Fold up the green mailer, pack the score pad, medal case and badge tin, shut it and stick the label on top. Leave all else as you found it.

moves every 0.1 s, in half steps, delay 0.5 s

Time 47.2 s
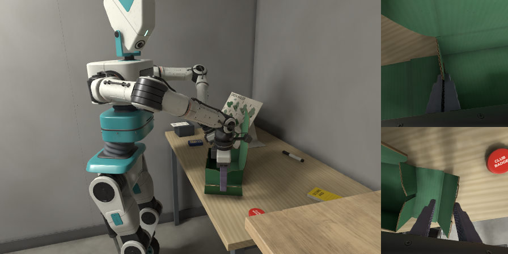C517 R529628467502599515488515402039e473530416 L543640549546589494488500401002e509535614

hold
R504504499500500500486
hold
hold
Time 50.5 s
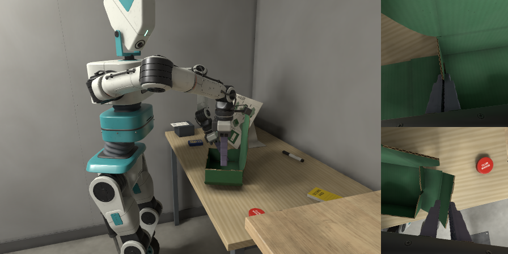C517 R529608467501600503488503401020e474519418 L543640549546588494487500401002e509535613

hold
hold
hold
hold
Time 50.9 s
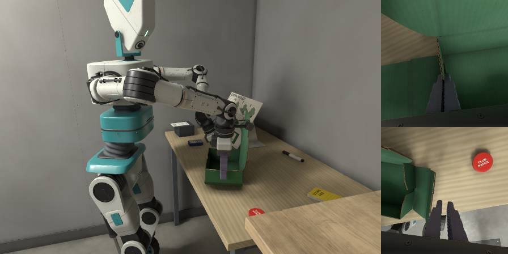C517 R528618460501599514488514402012e468525413 L543640549546588494487500401002e509536613

R504516507504500501513
R506526517508502499540
R508506537513502500540
R510480562516500499540
R514484592518500498536e523498520
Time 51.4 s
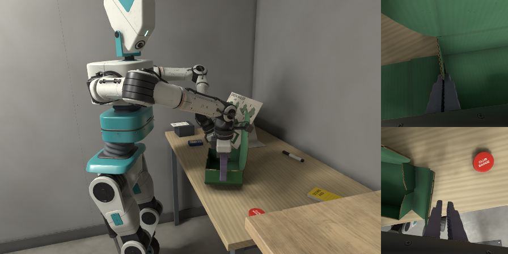C517 R528617460502599514488514402012e468525412 L543640549546588494487500401002e509536613

R515502609518500498500e536504530
R513516582515500499500
R509522546510500499500
R507526527
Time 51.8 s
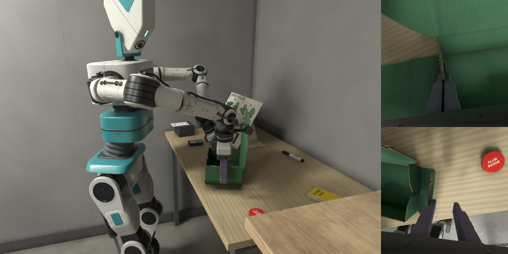C517 R529618469503597523488523403058e469528413 L543640549546588494487500401002e509536613

R507528527500500500478
R507522534494500502500
R508516535488500502469
R506516532484500497500
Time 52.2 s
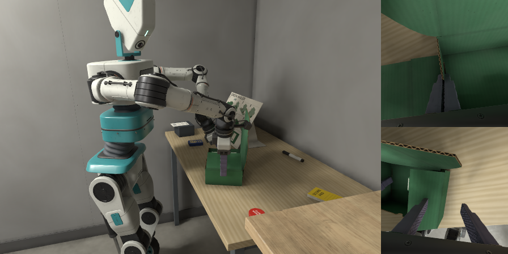C517 R531619486505594533488533407075e475530418 L543640549546588494488500401002e509535613

R506520517480500490491
R504524505475502481500e526470540
R504530499470502472495
R501534496470504468500e524488540
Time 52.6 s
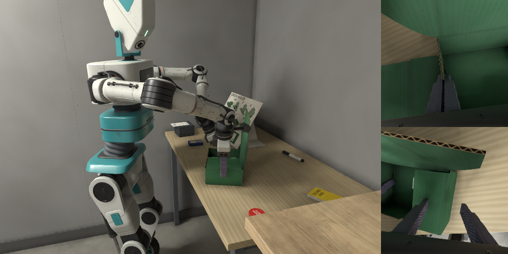C517 R532623493505595530488530405052e480531424 L543640549546588494487500401002e509535613

R501536496473506465493e521522531
R502534493479506463500e515540520
R501532496487504462493
R503528495492502463500e503560501 Le501518496
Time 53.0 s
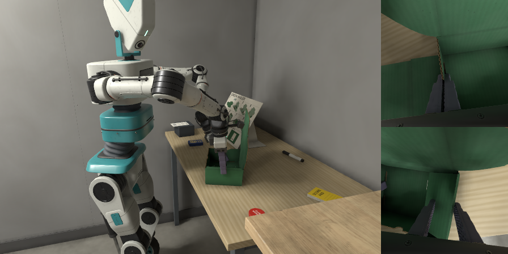C517 R532627495519598511490513401039e486525432 L543640549546588494488500401002e509535613

R501530496495500468490e495570491
R497526491497500480486e489560485
R497520492499500492481e489536487
R498518494e492516490
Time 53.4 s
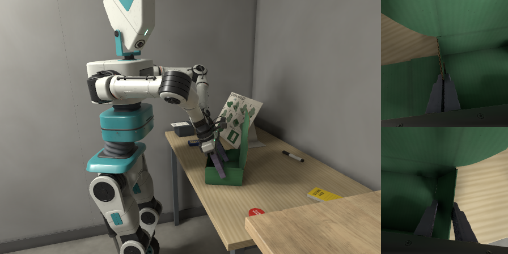C517 R532632494543590494487500401027e489528437 L543640549546588494488500401002e509535613

Re498512501
hold
hold
hold
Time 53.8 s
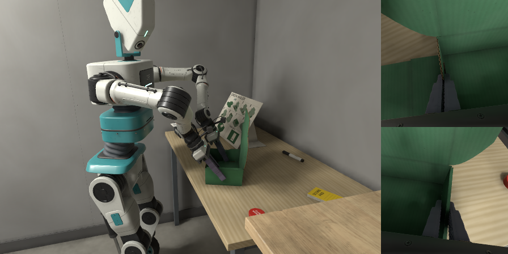C517 R532634491562578492488500401009e487541434 L543640549546588494488500401002e509535613

hold
hold
hold
hold
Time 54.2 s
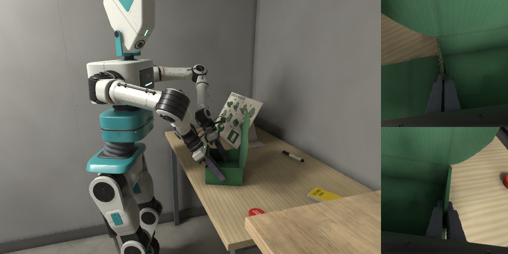C517 R532634491562578492487500401008e487541434 L543640549546588494488500401002e509535613

L501516504
L501506504500498500518
L501502504
hold
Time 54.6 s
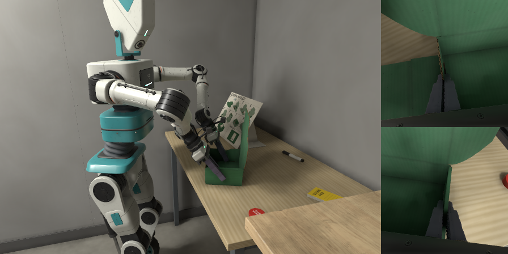C517 R532634491562578492487500401008e487541434 L543640549546588494487500401002e509535613

hold
hold
hold
L499496498
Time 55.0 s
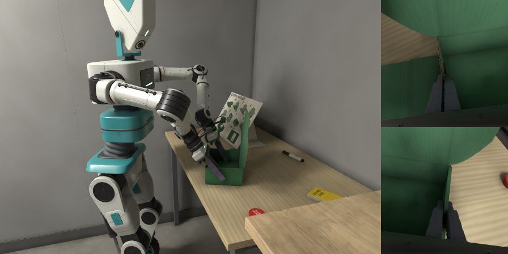C517 R532634491562578492487500401008e487542433 L543640549546588494488500401002e509535613

L494458500499502503500
L489418499498502507500
L489408498499500509500
L490420495498500507480
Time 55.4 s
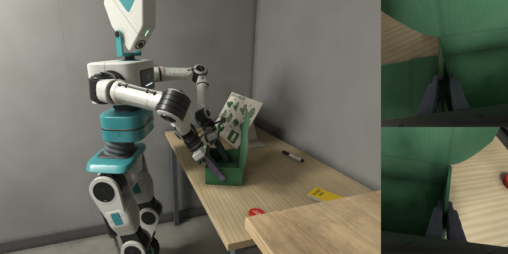C517 R532634491562578492487500401008e487541434 L543640550546588494488500401020e509535614

L494444487498502507500
L496466474499502509500
L499480448496502512500
L497490423493502517500
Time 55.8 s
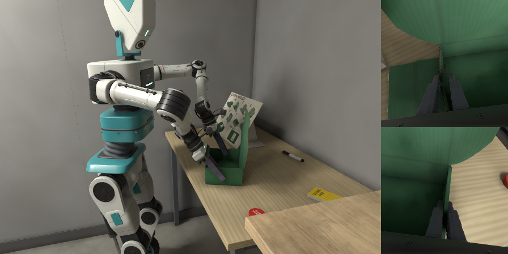C517 R532634491562578492487500401008e487541434 L541628549544590493488498401020e508529617

L497494404492502522500
L498496393491504524500
L497496389491504524500
L497496389491504524500
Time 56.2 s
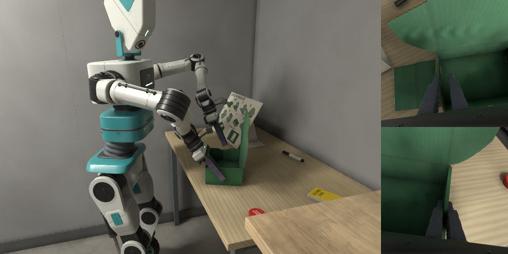C517 R532634491562578492487500401008e487541434 L539616543537592490486495401000e507520616

L497500391491504524500
L496506394491504522500
L496522406494502515500
L496538425
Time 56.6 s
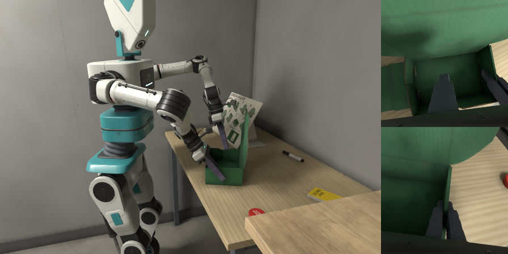C517 R532634491562578492487500401008e487541434 L539615524522596485486488402000e510522605

L501538458
L504528488
L504522501
L503522503
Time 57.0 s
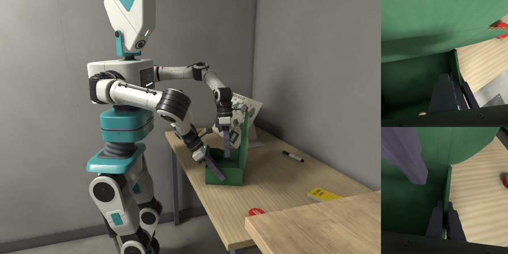C517 R532634491562578492487500401008e487541434 L537616498503598479486480403000e511532581

L503518503e500502500
hold
hold
hold
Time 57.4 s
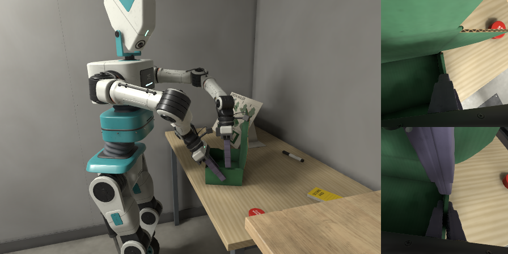C517 R532634491562578492487500401008e487541434 L536622492504598479486480403000e510536574

R498514501501500504507 L503524503
R498516501 L504530505
R498518501 L504536505
R498522501 L503540508
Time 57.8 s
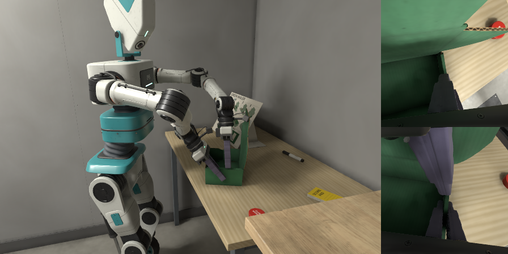C517 R532634491562578492487500401008e487542433 L536622492504598478486479403000e510536575

R498524501499500504507 L503546509
R498528501 L503550509
R498530501 L503554509
R498530501 L503556509
R498528501
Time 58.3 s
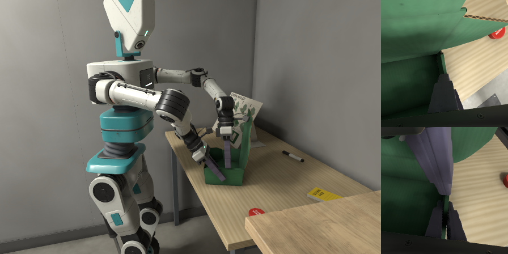C517 R532635491562578492487500401009e487542433 L536622492504597477486478404000e510537575

L503556509
hold
hold
R500524500
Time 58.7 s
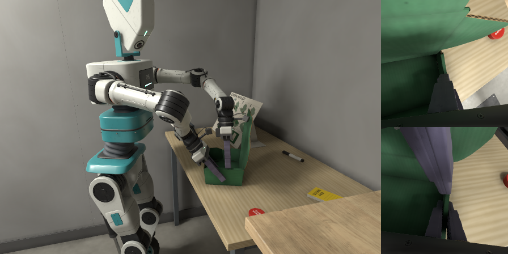C517 R532636491563577492487500401009e487543434 L537622492504597476486477404000e510537576

hold
R500524500501500504509
L503556509
R500524500 L503558509
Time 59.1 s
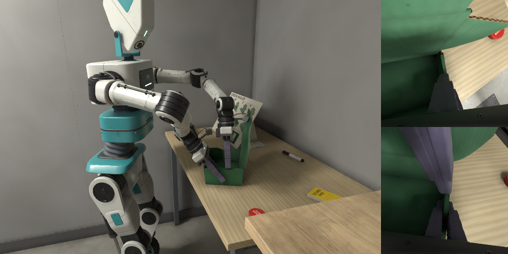C517 R532636491562578492487500401009e487543434 L537622492503597476486477404000e510537576

R500526500 L503560509
hold
R502516499
hold
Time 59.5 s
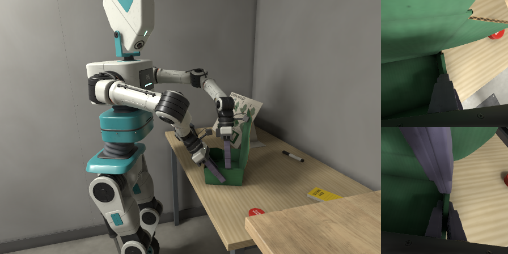C517 R532636491562578492487500401009e487544434 L537622492503597476486477404000e510537576

hold
hold
hold
hold
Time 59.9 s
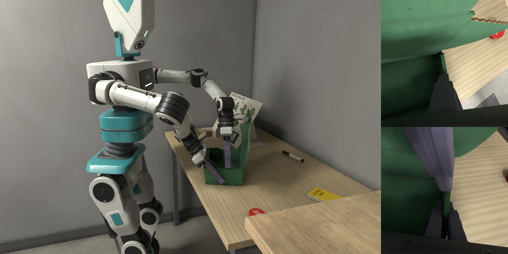C517 R532638491562578492487500401010e487544434 L537623492503597476486477404000e510538576

hold
R504506499501500502490 L502524506
R504502499 L501492504506498498540
L504464520506498498500
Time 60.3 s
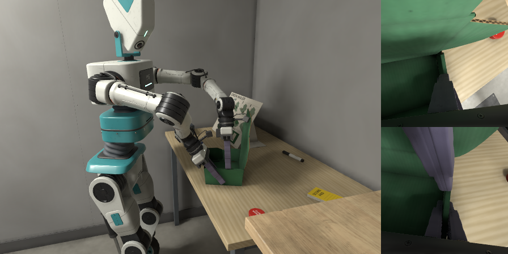C517 R532638491561578492487500401010e487545434 L537623492503597476486477404000e510538576

R501500497 L506444542
L508456573504500499500
L510480598505500503500
L510496613505500503500
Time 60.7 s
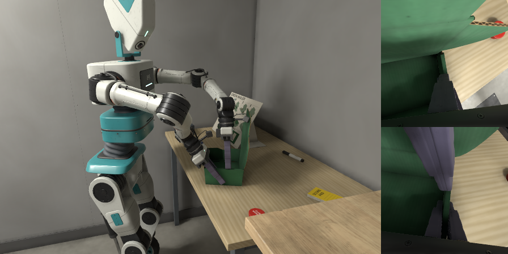C517 R532639492561579492487500401010e487545434 L537622492503598478486478403000e510537576

L509504620505500503500e498486594
L507506620505500503500e491484592
L509506620505500503500
L509508621508500504500
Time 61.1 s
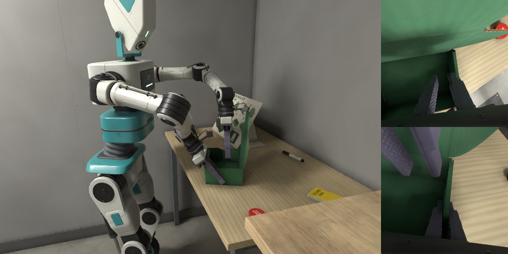C517 R532639491561579492487500401009e487544434 L538613507503598481487481403040e512529589

L509506621508500504500
L509506620505500503500
L509506620505500503500
L509506621507500502500e462496570
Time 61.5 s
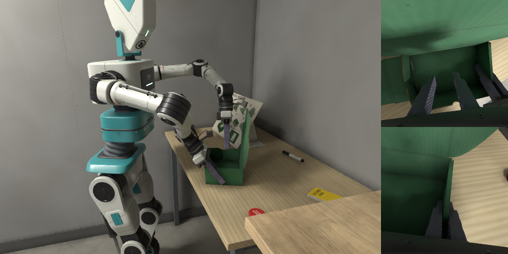C517 R532639491561579492487500401009e487544434 L540614533502599484487484402040e510526611

L510508617507500502500e465496558
L508512599505500503500
L505520578
L502530550503500501500
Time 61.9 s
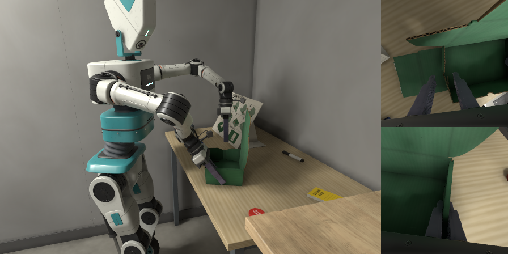C517 R532639491561579492487500401009e487544434 L542615560500599487487487402040e503527629

L502540525
L503570509
L503594501
L500568500
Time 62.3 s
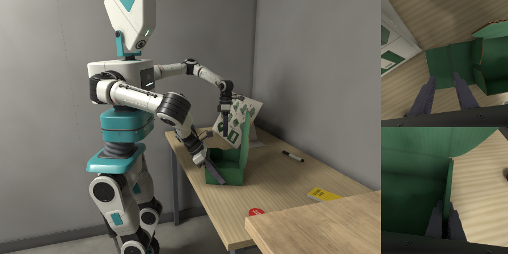C517 R532639491561579492487500401009e487544434 L544617582499600490487490401040e495528641

hold
L500500500
hold
hold
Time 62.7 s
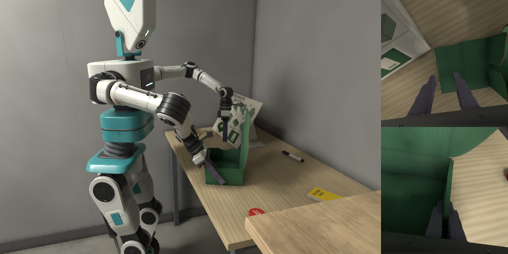C517 R532639491561579492487500401009e487544434 L544632586498600491487491401040e496534640

hold
L498498501
R497498499 L497496499
hold
